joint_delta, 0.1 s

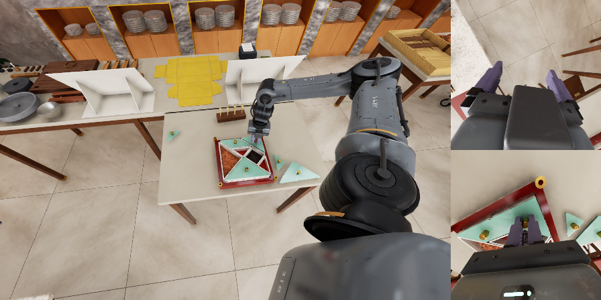R joints 80 94 -106 105 -65 -6 -12, 295 -557 78, 0 0 -100, -93 -36 0, 14. L joints 55 -1 -2 63 2 -87 0, 774 227 284, 50 0 -87, 0 -100 0, 94. Torso joints 455. Base. Head -61 58. Camera 193 -60 773, 25 -46 -85, -88 -48 0

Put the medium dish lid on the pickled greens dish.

R499499499499503500500486 B500500500
